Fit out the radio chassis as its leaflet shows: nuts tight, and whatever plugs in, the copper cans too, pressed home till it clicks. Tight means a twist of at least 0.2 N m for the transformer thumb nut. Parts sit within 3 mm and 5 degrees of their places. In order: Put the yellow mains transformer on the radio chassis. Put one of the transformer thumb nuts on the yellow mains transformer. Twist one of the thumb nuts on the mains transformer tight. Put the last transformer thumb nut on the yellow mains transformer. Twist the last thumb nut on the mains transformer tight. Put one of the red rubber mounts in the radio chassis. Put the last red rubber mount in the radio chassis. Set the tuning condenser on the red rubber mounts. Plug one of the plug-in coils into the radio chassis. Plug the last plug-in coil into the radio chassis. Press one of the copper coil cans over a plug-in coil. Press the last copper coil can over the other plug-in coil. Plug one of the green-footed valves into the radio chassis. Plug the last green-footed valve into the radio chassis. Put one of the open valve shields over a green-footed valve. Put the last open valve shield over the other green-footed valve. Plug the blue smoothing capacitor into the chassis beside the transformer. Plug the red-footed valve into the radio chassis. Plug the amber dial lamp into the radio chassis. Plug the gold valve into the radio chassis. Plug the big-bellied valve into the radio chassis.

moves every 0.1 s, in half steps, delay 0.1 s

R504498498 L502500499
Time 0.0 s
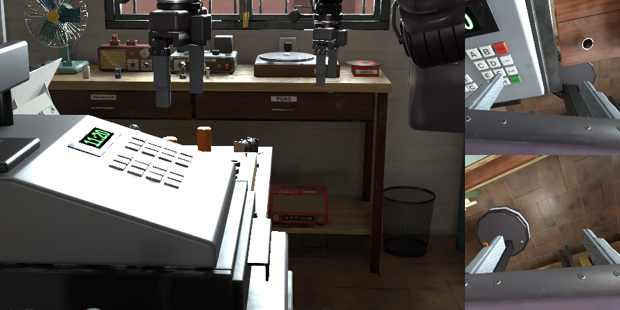C515 R555573708500600500534500594110e627494699 L479550528500600500534500594110e540472484

hold
R504500500
R505500502498504501500 L503498496
R508502502499506503500
R512504505499506503500e511502499
R513504507496508502500e508500498
R515506506496512502500e510508501
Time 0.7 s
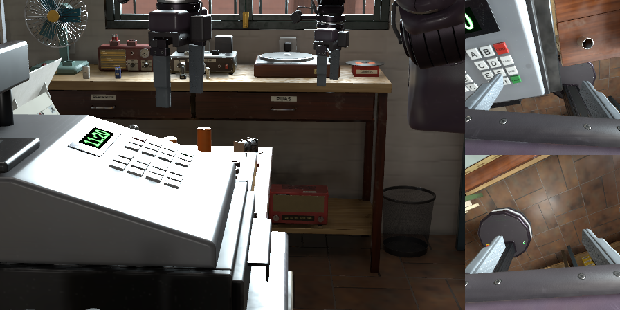C515 R556574709498600499537502593110e630496699 L479550528500600500534500594110e540472484

R515510507497512504500e514514501
R517512507496512505500e516516500
R516514505493514504500e517518502
R514518501491514505500e515522503
R512522498491514505500e515526503
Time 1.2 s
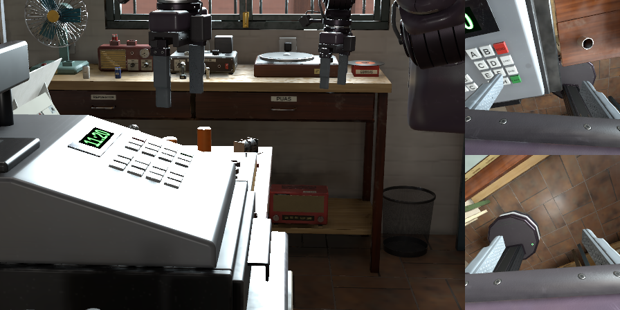C515 R559577711495600494547507588110e635500700 L479550528500600500534500594110e540472484

R511524494490514503500e515534506
R509526491490514503500e510536506
R504530486489514504500e510538506
R498532480489512504500e504542507
R492530477489510504500e498544508
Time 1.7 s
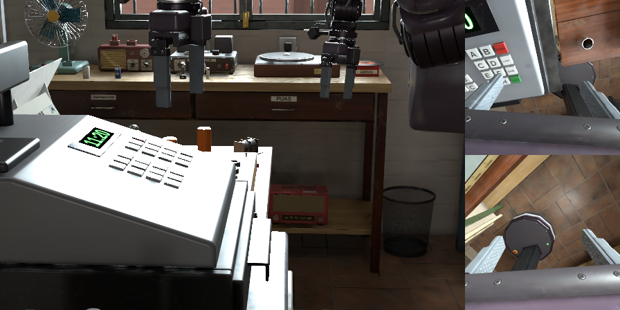C515 R561584709490598485558518579110e639509701 L479550528500600500534500594110e540472484

R486530471488506502500e492546511
R480530468488506502500e486546512
R476530465488504502500e482544512
R473526463489502501500e478538510
R471524459491500500500
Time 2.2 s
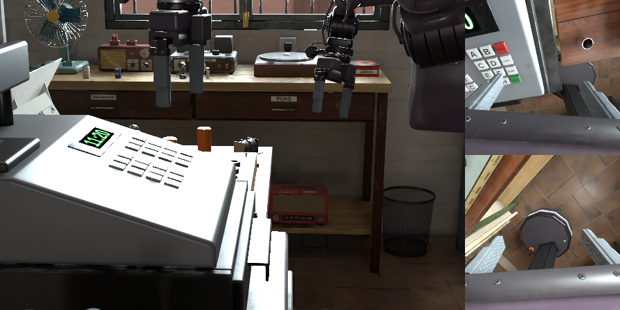C515 R556593702486596474563529572110e637520703 L479550528500600500534500594110e540472484

R468522458493498499500e469536510
R467516461496498500500e462524509 Le496496505
R466512464497496499500e460516510
R464508463499494498500e453512510 Le497502504
R467506465501494497500e453506510
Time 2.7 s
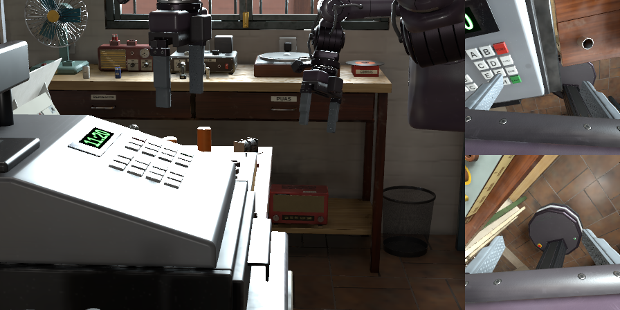C515 R547599692487594468562533572110e629527705 L479550528500600500534500594110e540472484

R471504472504494495500e454498507
R475502479507494496500e454492507
R476496486507496496500e457484505
R481494490509496495500e458482502
R482494496511496496500e461480503
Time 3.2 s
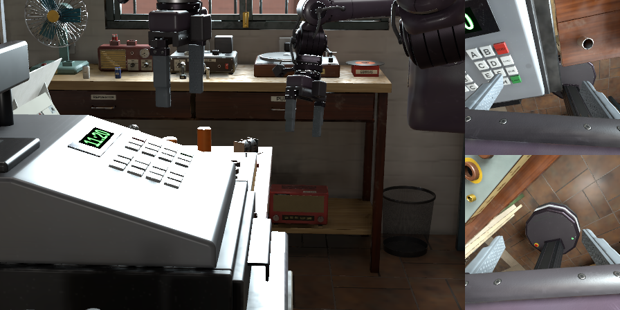C515 R538600685493596472559527576110e617525707 L479550528500600500534500594110e540472484

R485492501511496496500e463476500
R488490507514498497500e467474498
R492488511514498497500e470470496
R493488513514498497500e476472497
R495486516514500497500e477474496
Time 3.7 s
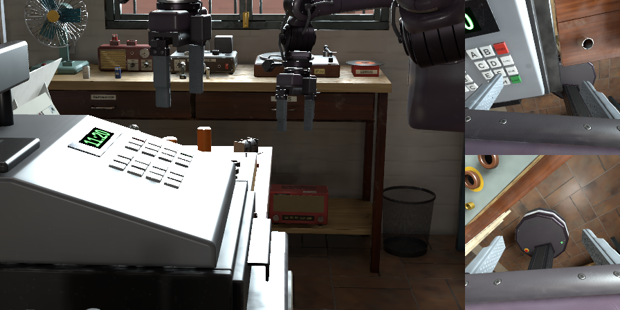C515 R534598686497599483557515581110e608519707 L479550528500600500534500594110e540472484

R496486518512502498500e479474495
R496486518511502499500e484474495
R500488516511502499500e485474494
R501488515510500497500e485478494
R500490513508500498500e488482495
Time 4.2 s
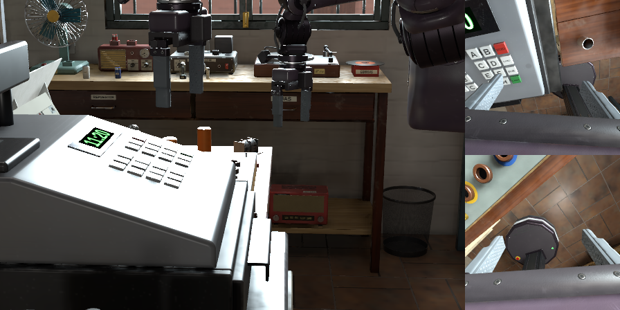C515 R532594692499600495559505581110e605512706 L479550528500600500534500594110e540472484

R500492509e491486496
R501494506504500500500
R504496503
hold
R502498499
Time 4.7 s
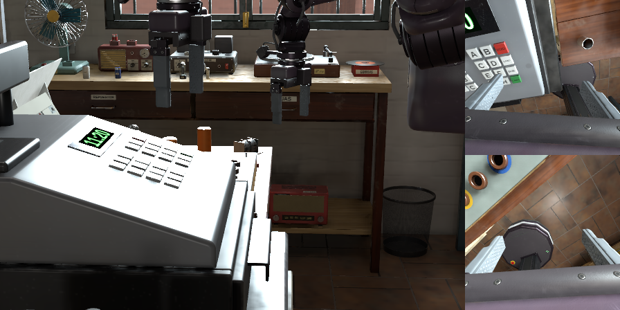C515 R532593694500600500559500581110e604509705 L479550528500600500534500594110e541472484

hold
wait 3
R504498498
R505498497
hold
hold
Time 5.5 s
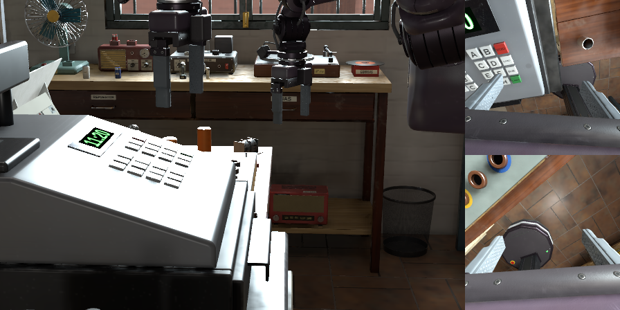C515 R532593694500600500559500581110e604509705 L479550528500600500534500594110e541472484

hold
B501498503
B503494511
B505489522
R501500502 B508485533
B511480542
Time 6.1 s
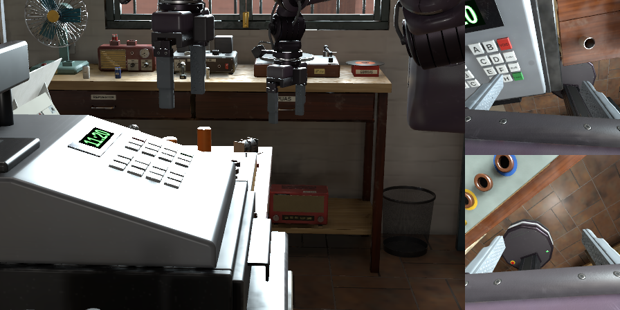C515 R528592694500600500556500583110e599509707 L480550526500600500531500595110e543472485

B513476550
B515472558
B517470564
B518467570
B519465574
